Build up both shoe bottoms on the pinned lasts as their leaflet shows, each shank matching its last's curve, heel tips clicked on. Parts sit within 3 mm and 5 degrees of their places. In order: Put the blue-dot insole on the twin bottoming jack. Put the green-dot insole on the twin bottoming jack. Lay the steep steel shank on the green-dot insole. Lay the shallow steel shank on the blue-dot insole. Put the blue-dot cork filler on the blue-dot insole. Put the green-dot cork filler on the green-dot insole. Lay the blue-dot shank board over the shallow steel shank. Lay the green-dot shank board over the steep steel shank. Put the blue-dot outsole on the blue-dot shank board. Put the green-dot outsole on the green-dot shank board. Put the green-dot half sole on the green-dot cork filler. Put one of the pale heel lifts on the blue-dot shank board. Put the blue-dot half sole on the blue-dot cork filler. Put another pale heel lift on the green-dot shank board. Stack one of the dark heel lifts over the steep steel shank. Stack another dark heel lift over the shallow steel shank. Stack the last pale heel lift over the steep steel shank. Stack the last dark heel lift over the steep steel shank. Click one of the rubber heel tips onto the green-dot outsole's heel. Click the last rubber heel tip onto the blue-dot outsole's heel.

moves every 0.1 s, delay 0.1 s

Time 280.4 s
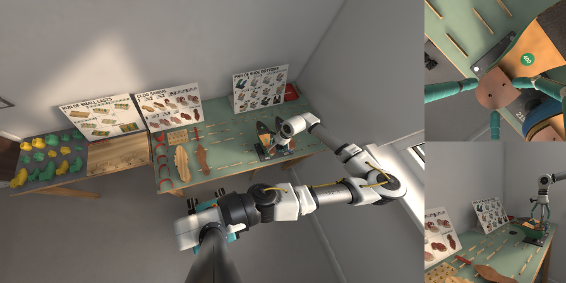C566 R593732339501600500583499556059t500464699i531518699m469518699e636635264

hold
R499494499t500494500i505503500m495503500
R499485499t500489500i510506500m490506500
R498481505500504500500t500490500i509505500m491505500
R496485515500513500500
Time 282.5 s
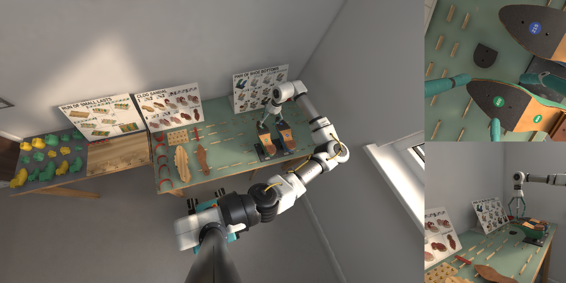C566 R587726386503600500503500400083t500452699i541524699m459524699e623660305

R495507528502540499500
R495519529502527499500
R496536525501513500500
R497551516501505500500
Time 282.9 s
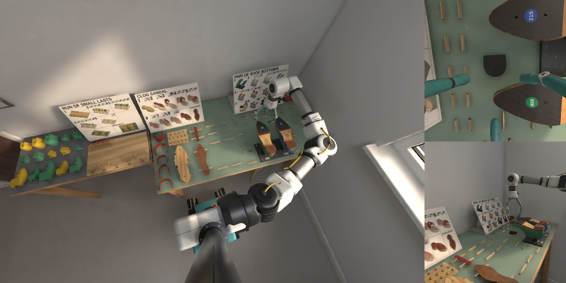C566 R586732397503600500466501406083t500452699i541524699m459524699e616664313

R499556506
R499551500
R500535498
R499518498
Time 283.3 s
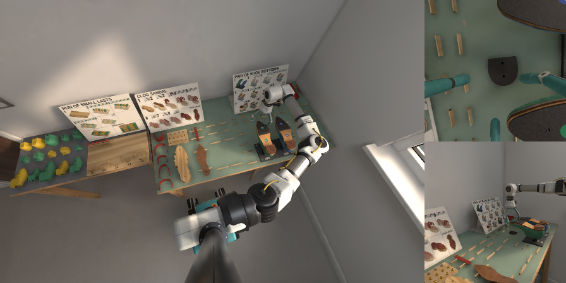C566 R586750398503600500464501407083t500452699i541524699m459524699e614670314

R499505498
R499500498
hold
hold
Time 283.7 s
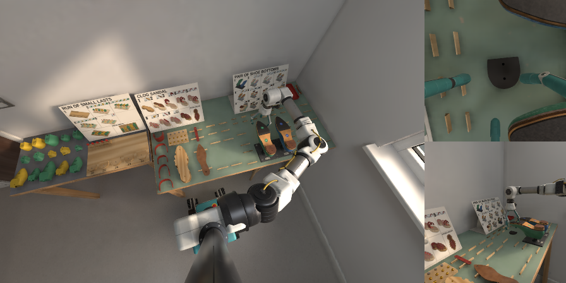C566 R586752398503600501465502407083t500452699i541524699m459524699e614670314

R501508495
R502517490500500499500
R503522488
R502521490
R501519494
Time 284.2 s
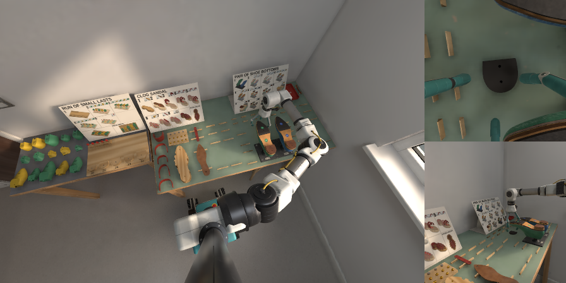C566 R587758396504600500465502406083t500452699i541524699m459524699e615672312

R500517496
R500511498
hold
hold
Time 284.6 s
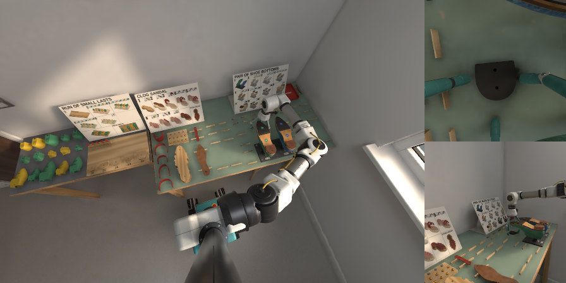C566 R587764395504600500465502407083t500452699i541524699m459524699e615673312

R499498498t500503500i498499500m502499500
Rt500508500i493496500m507496500
Rt500512500i490494500m510494500
Rt500512500i490494500m510494500
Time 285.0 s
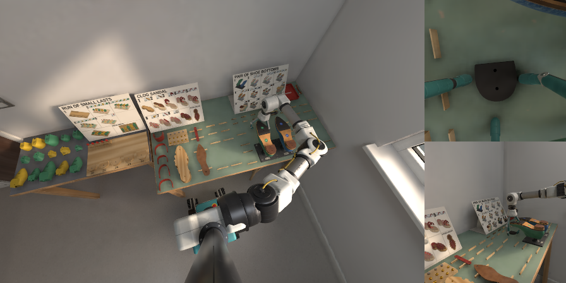C566 R587764395504600501465502406072t500458699i537521699m463521699e615673312

Rt500502500i496498500m503498500
Rt500507499i490494498m508496498
Rt500507499i490494498m507496498
hold
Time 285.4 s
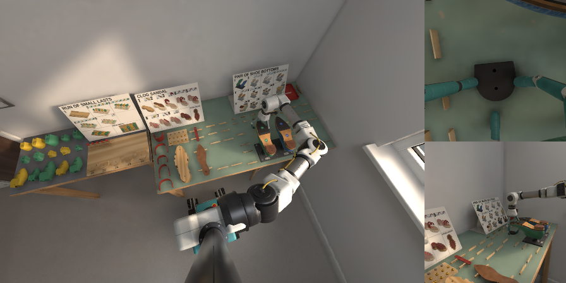C566 R587763395504600501465502407057t500464699i532519699m473516698e615673312

hold
hold
hold
R498498499
R498497499
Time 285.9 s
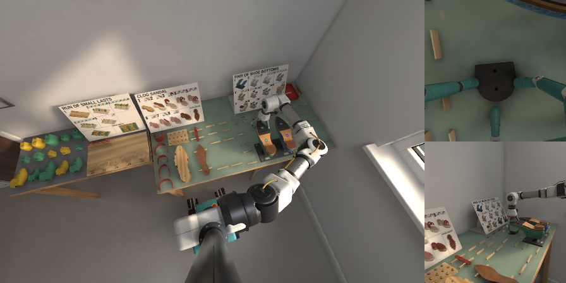C566 R587763395504600501465502406054t500465699i531520699m476514698e615673312

R498494499
R499487500
R499478502
R498465506
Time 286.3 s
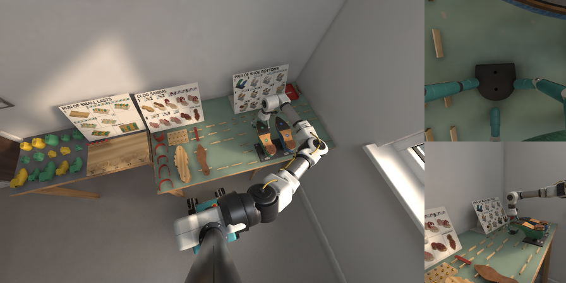C566 R587760395504600501465502406053t500465699i530521699m476514698e615672312

R497454509
R497443508
R498436503
R500435493
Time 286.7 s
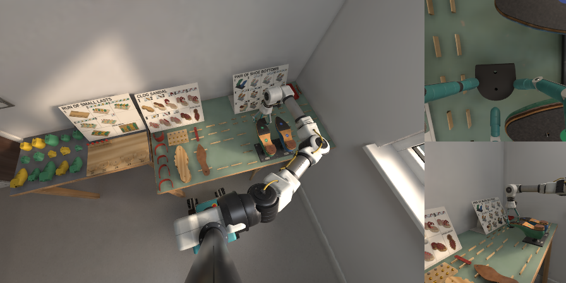C566 R586742398504600501465502406053t500465699i530521699m476514698e615668313

R502441483500498500500
R503457469499488500500
R505473458499475500500
R506487447499464501500
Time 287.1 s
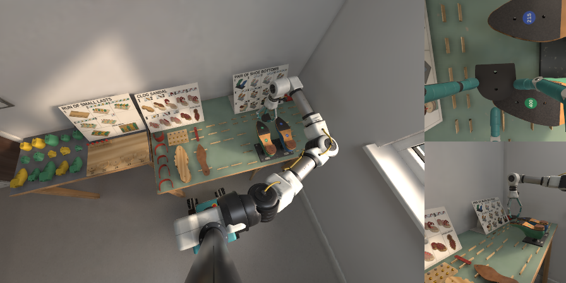C566 R587726390504600501477502403053t500465699i530521699m476514698e621661307

R507493441499457501500
R506496440499454501500
R505498441499453501500
R505499443499453501500
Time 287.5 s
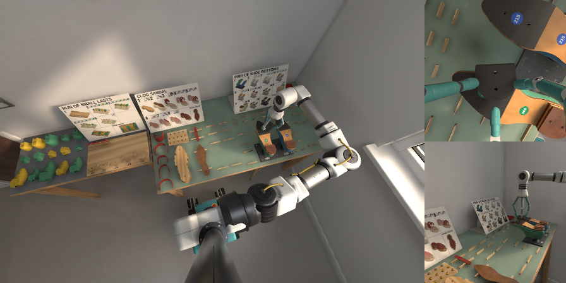C566 R589725370503600503530502405053t500465699i530521699m476514698e631651290

R506498443499453501500e517467447
R507498440500453500500
R507498439500454501500
R506498440500459500500
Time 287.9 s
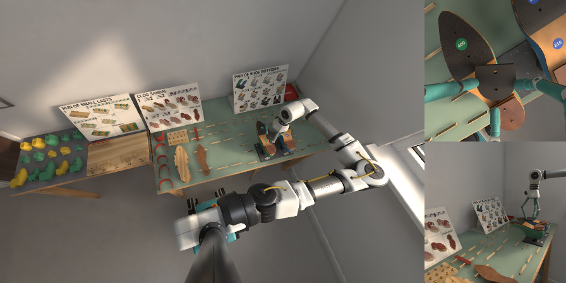C566 R592725350501600504577502436053t500465699i529521699m476514698e636639271

R505499446500466500500
R503505461500479500500
R502511477500490501500
R500510491499497501500
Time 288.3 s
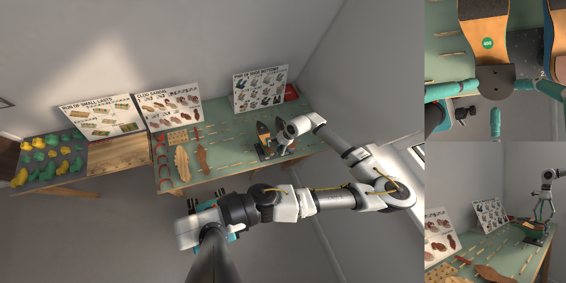C566 R594726335500600505593502463053t500465699i529521699m476514698e636630257

R500505497
hold
hold
R499499499
hold
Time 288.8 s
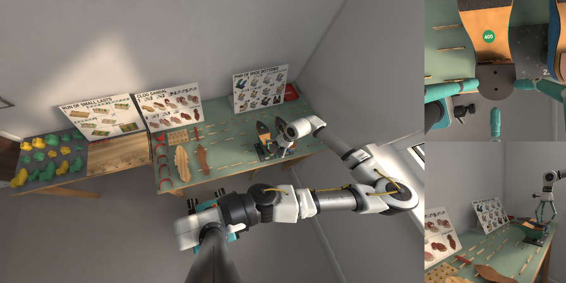C566 R594728334499600504593502463053t500465699i529521699m476514698e636630257

hold
R499499500
hold
R498500500
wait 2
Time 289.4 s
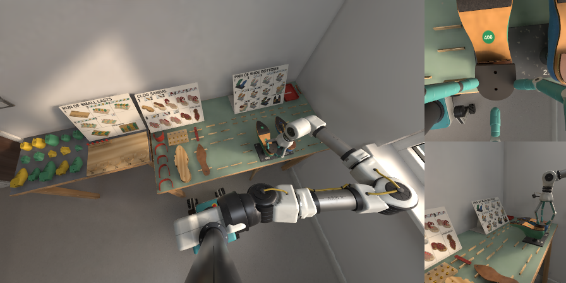C566 R594728335499600504593502463053t500465699i529521699m476514698e636630257

hold
R499498501496498499500
R499498503492496498500
R499498505488495498500
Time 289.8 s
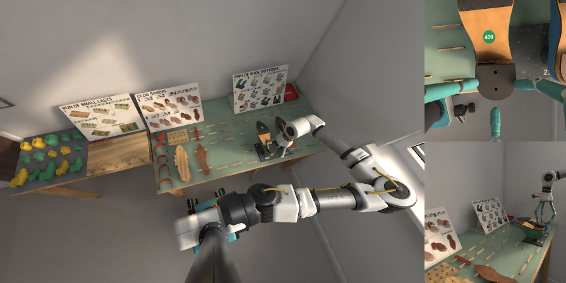C566 R594728335500600500594500465053t500465699i529521699m476514698e636632261

R499499505488495498500
R499498503
R499499500
R499502499499499499500
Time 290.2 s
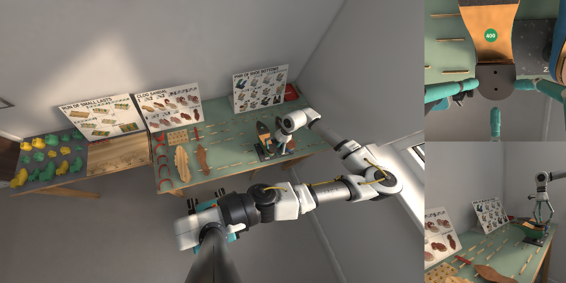C566 R594728335502599489595495470053t500465699i529521699m476514698e636636268

R499506498
R499506499
hold
hold
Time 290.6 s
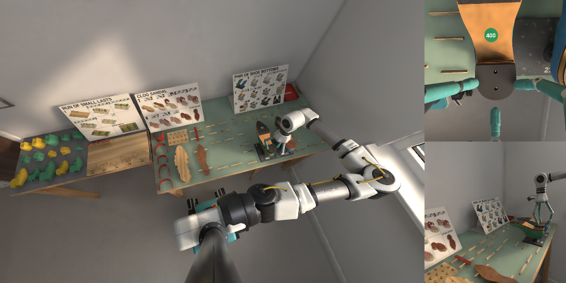C566 R594730335502599488595494470053t500465699i529521699m476514698e636637269

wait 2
R499502499
R499505499
R499507499
R500509499
